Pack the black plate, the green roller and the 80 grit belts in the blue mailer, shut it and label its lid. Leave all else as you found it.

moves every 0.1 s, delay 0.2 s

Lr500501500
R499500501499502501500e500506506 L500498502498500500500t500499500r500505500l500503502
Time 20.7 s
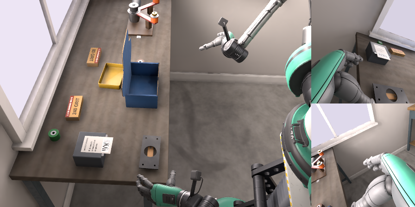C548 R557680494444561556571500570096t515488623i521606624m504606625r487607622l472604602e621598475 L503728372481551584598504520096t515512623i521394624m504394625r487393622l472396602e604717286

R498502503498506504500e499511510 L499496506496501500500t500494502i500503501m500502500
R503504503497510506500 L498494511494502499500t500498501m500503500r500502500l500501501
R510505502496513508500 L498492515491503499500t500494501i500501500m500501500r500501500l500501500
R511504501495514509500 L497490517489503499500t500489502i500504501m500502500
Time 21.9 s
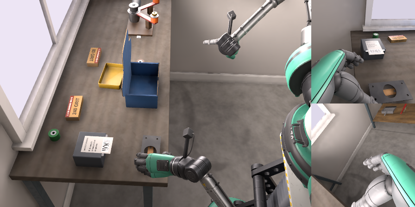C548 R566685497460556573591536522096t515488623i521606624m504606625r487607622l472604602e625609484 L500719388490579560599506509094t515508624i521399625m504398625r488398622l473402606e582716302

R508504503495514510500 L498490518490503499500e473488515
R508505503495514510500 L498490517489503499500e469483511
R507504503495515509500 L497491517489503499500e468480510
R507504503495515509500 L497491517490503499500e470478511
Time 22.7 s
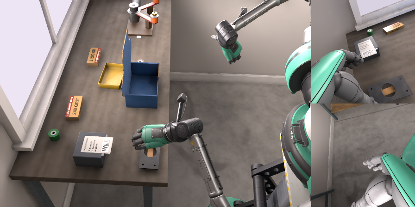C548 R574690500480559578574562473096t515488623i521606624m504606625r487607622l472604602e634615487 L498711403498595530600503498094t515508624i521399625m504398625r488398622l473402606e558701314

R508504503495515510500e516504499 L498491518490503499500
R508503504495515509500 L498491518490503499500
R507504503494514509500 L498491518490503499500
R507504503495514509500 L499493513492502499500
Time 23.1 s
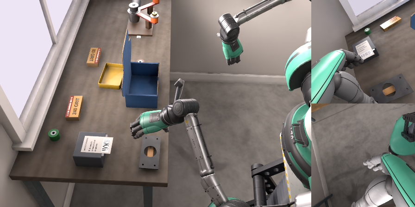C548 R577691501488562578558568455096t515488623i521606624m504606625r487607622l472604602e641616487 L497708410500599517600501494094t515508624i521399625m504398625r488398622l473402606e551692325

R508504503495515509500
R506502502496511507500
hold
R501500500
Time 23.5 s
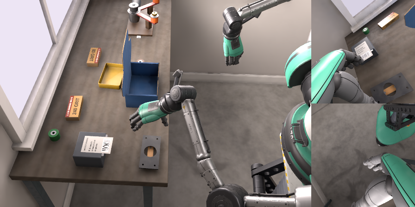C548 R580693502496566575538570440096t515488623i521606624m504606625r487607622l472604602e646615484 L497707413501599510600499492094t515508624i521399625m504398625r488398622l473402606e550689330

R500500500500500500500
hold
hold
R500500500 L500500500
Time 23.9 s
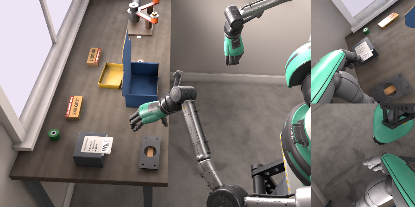C548 R581693502496566575537570440096t515488623i521606624m504606625r487607622l472604602e647615484 L497707413501599510600500492094t515508624i521399625m504398625r488398622l473402606e550689330

R500504500e500506501 L500504500e503508503
R500511500e501515502 L500511500e506519506
R500518500e501522501 L500519500e506528507
R500523500e500525501 L499524501e506532507
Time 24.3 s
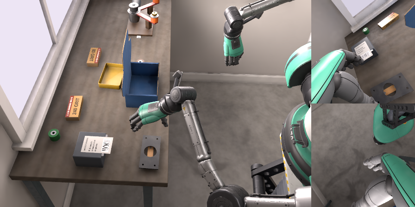C548 R581696502496566575537570440096t515488623i521606624m504606625r487607622l472604602e647618485 L497709413501599510600500492094t515508624i521399625m504398625r488398622l473402606e551692332

R500527500e498525501 L500528501e507533506
R499523500e498522500 L500523500e505529505
R500519500e498519499 L500520499e503527504
R501517499500500499500e499518498 L500517499500500500500e501525504
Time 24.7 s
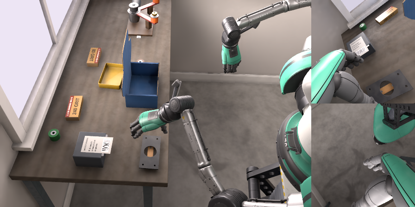C548 R580707502496566575538570440096t515488623i521606624m504606625r487607622l472604602e646628485 L497721413501599510600499492094t515508624i521399625m504398625r488398622l473402606e554706334

R500519499e499519498 L501520500e501526505
R499520500e499519498 L500520500e501527505
R500520501e500519497 L500520500e502527505
R500520500e500518497 L500519500e502527505
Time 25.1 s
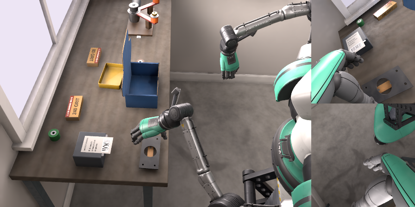C548 R580716502496567575538570440096t515488623i521606624m504606625r487607622l472604602e646636484 L497730413502599510600499492094t515508624i521399625m504398625r488398622l473402606e555718336

R500520499e500518497 L500519500e502527506
R501519499e501519496 L500519500e503527507
R501516500e502518495 L501516500e503527508
R501510501500500501500e503515494 L501509500e502523509
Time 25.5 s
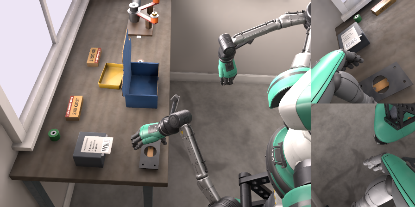C548 R581725502496567575538570440096t515488623i521606624m504606625r487607622l472604602e646645483 L497738413501599510600499492094t515508624i521399625m504398625r488398622l473402606e556730338

L500502500500500501500e503512507
Le503503504
hold
hold
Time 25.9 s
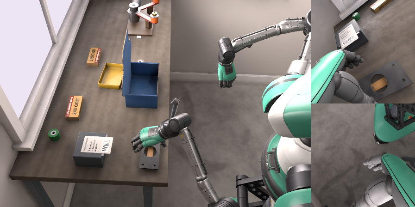C548 R581727502495567575537570440096t515488623i521606624m504606625r487607622l472604602e647648481 L497740413501599511600500492094t515508624i521399625m504398625r488398622l473402606e557736341

hold
L499512502e498501494
L499524504e496501489
L499535505e492501483
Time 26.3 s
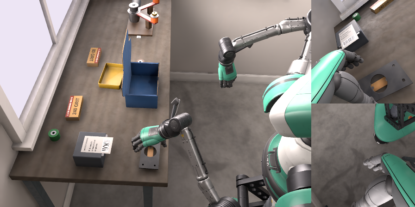C548 R581727502496567575538570440096t515488623i521606624m504606625r487607622l472604602e647648481 L497742413501599510600500492094t515508624i521399625m504398625r488398622l473402606e557736340

L500539505500499500500e490499481
L500532503e490497485
L500520502e492496490
L500510501e496498494
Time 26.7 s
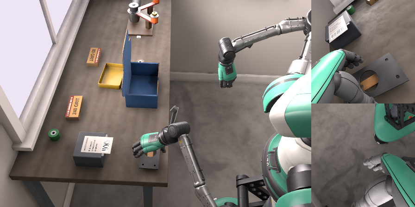C548 R581727502496567575538570440096t515488623i521606624m504606625r487607622l472604602e647648481 L496757415500600510600500493094t515508624i521399625m504398625r488398622l473402606e553736334

L501504500
hold
hold
Lt500498500i500504500m500504501r500503500l500504502
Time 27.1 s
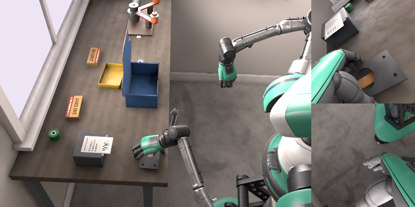C548 R581727502495567575538570440096t515488623i521606624m504606625r487607622l472604602e647648481 L497759416499599510600501493094t515508624i521399625m504398625r488398622l473402606e552735332

Lt500492500i500509500m500510501r500508500l500506503
L500502499t500489500i500513500m500513501r500512500e496497498
Lt500489500i500505500r500511500l500504502e496497497
Lt500496500i500506500m500511500r500505500l500503501
L501503500500500498500t500502500i500501500m500505500r500501500l500503501
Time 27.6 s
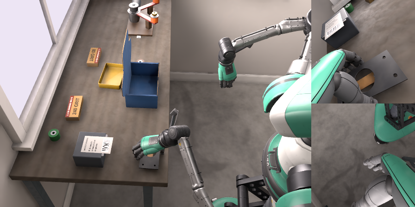C548 R581727502496567574538570440096t515488623i521606624m504606625r487607622l472604602e647648481 L496759416499599510600501493077t515499625i521410625m504404625r488408622l473408608e551734331

Lm500505500
Lm500505501
Ll499498499
hold
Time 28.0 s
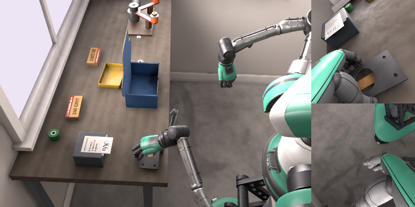C548 R581727502496567575538570440096t515488623i521606624m504606625r487607622l472604602e647648481 L496759416499599510600501493076t515500624i521410625m504408625r488410622l473412610e551734331

Lm500505500
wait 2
Lt500496500i500503500m500501500
Lt500489501i500507501m500503501r500502500
Lt500482500i500510500m500505500
Li500510500r500503500l499498499
Lt500483500i500511500m500507500
L501502500e496497498
L501501500r500503500l499499500
hold
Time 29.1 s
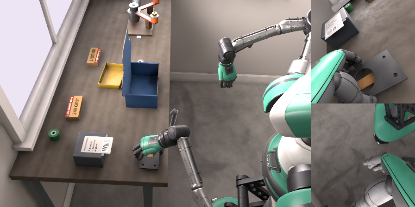C548 R581727502496567575538570440096t515488623i521606624m504606625r487607622l472604602e647648481 L496759416500599510600501493071t515497625i521412625m504410624r487411621l473412610e550733331

hold
L502493500
L503485498
L506477489m500503500l500499500
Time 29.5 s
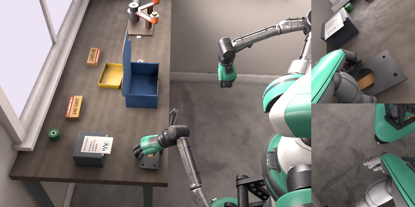C548 R581727502496567574538570440096t515488623i521606624m504606625r487607622l472604602e647648481 L496759416500600510600501493070t515497625i521412625m504411624r487411621l472411609e549733331

L511473478
L515474469500499500500e497501477
L517476465500498500500e491495468
R500500499 L519478463e486488462
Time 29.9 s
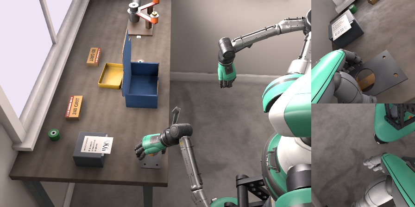C548 R581727502496567574538570439096t515488623i521606624m504606625r487607622l472604602e647648481 L500749409500599510600500493070t515497625i521412625m504412625r487411621l473411609e548733325

L519478462499499499500e491490465
L519477462499498499500e498496471
L520477463e502499474
L520478463500499499500e503500475
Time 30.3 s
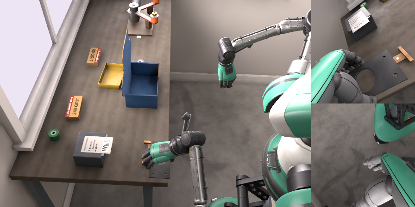C548 R580727502496567574538570440096t515488623i521606624m504606625r487607622l472604602e647648481 L508740393500599510600500496070t515497625i521412625m504412625r487411621l473411609e545730309

L519477462500499499500e502497474
L519477462499498499500e494482466
L518479465e490469461
L511486477e494476473
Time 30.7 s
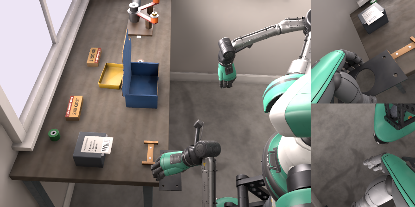C548 R581727502496567574538570439096t515488623i521606624m504606625r487607622l472604602e647648481 L517731377500599511600500498070t515497625i521412625m504412625r487411621l473411609e545727297

Le497491491
hold
L500499501
hold
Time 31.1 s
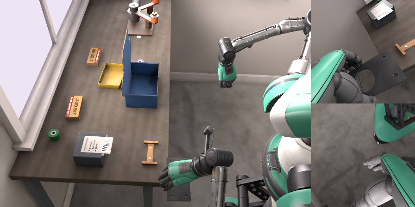C548 R581727502496567575538570440096t515488623i521606624m504606625r487607622l472604602e647649481 L521727369500599510600500499070t515497625i521412625m504412625r487411621l473411609e544721290

hold
L501498499
hold
hold
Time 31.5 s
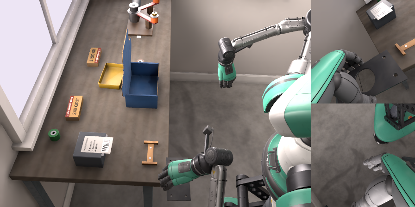C548 R581727502496567575538570440096t515488623i521606624m504606625r487607622l472604602e647648481 L521727369501599510600499499070t515497625i521412625m504412625r487411621l473411609e544721290

hold
B501498500
Lt501483500i499511500r501503500 B502493500
B505486500
B508479499
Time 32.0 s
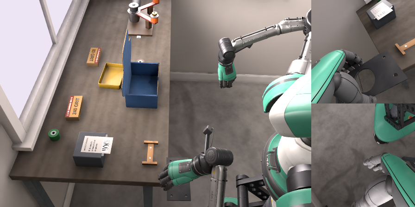C548 R580727502496566575538570440096t515488623i521606624m504606625r487607622l472604602e647648483 L521727370501599510600499499070t515497625i521412625m504412625r487411621l473411609e543721291

B510472499
B513465499
L500498501 B515459499
B517453499
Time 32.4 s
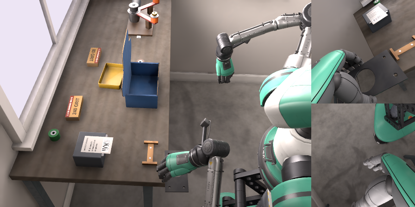C548 R579727513496566575538570440096t515488623i521606624m504606625r487607622l472604602e644648495 L518727381501599510600499498070t516497625i521412625m504412625r488411621l473411609e541721304

B519448499
B521444499
B522440498
B523437498
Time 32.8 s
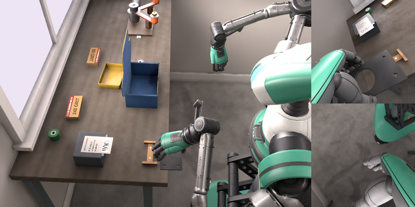C548 R575727536496566575537570439096t515488623i521606624m504606625r487607622l472604602e640648518 L514726403501599510600499498070t516497625i521412625m504412625r488411621l473411609e536721327

B523435498
B524434498
B524433499
B524434499
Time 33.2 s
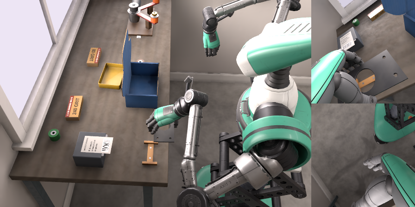C548 R570727565496567575537570439096t515488623i521606624m504606625r487607622l472604602e635648548 L508727433501599510600499498070t516497625i521412625m504412625r488411621l473411609e530721357

B524435498
B523437498
B522440499
B520444499
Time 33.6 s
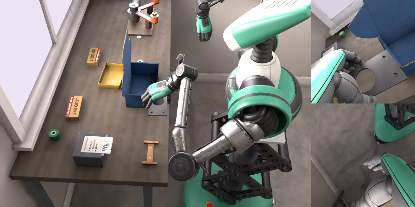C548 R565727596497567575537570439096t515488623i521606624m504606625r487607622l472604602e630648577 L502726464501600510600499497070t516497625i521412625m504412625r488411621l473411609e524721388

B519449498
B517454499
B515459499
B512465499
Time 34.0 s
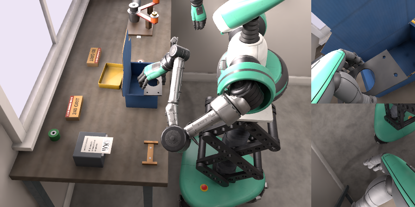C548 R561727621497567574536570439096t515488623i521606624m504606625r487607622l472604602e626648601 L498726490501600510600499497070t516497625i521412625m504412625r488411621l473411609e519721412

B510472499
B508479500
B505486500
hold
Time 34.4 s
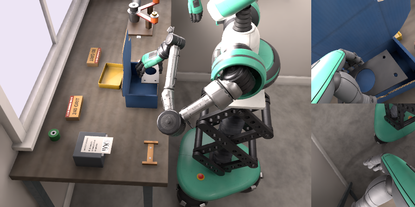C548 R558728636497567574536570438096t515488623i521606624m504606625r487607622l472604602e624648615 L495726505501600510600499496070t516497625i521412625m504412625r488411621l473411609e516721425

hold
hold
hold
hold
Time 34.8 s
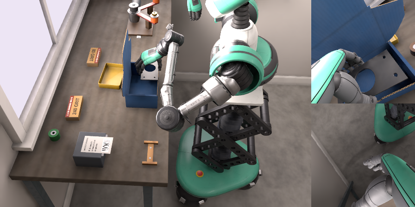C548 R558727638497567575536570439096t515488623i521606624m504606625r487607622l472604602e623648616 L495726507501600510600499496070t516497625i521412625m504412625r488411621l473411609e516721427

hold
Lt500483500i500511500r499503500
hold
hold
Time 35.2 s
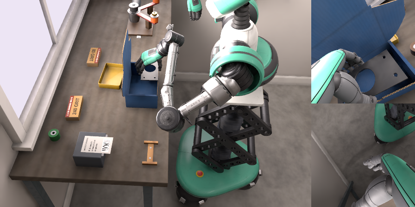C548 R558727639497567575536570439096t515488623i521606624m504606625r487607622l472604602e624648616 L495727507501600510600499496070t516497625i521412625m504412625r488411621l473411609e516721427

hold
L495508501e501496493
L490518502500501500500e502494487
L485527503e505499487
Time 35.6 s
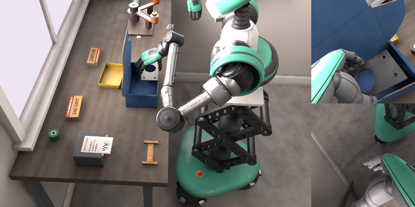C548 R558727638497567575536570439096t515488623i521606624m504606625r487607622l472604602e624648616 L495727507501599510600499496070t516497625i521412625m504412625r487411621l473411609e516721426

L482534503500501500500e508506490
L487539502e511510491
L493541501e512511491
L498536501e511510492
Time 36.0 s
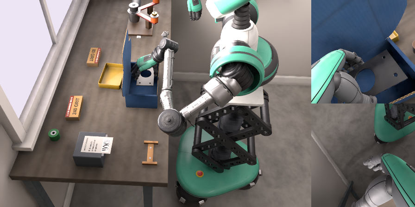C548 R558727638497567575536570439096t515488623i521606624m504606625r487607622l472604602e623648616 L488740508501600510600499495070t516497625i521412625m504412625r487411621l473411609e520722421

L500529500
L501520500
L501513499
L501506499
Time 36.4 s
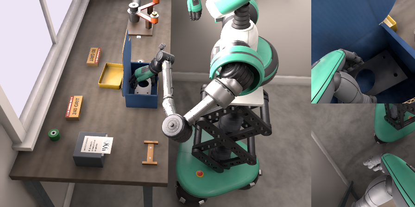C548 R558727638497567575536570439096t515488623i521606624m504606625r487607622l472604602e624648616 L487755508501600510600499495070t516497625i521412625m504412625r487411621l473411609e524726419

hold
Lt499483500r501503500
hold
L500500500
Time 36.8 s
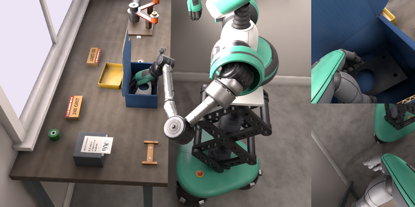C548 R558727638497567575536570439096t515488623i521606624m504606625r487607622l472604602e623648616 L487758508501600510600500495070t516497625i521412625m504412625r487411621l473411609e524726418

Re503507503
Re505514505
Re505516506 Lt500484500
R494498497499502501500t500506501i500494501m500494500r500494500l500496502 Lt500492500i500505500m500501500r500502500
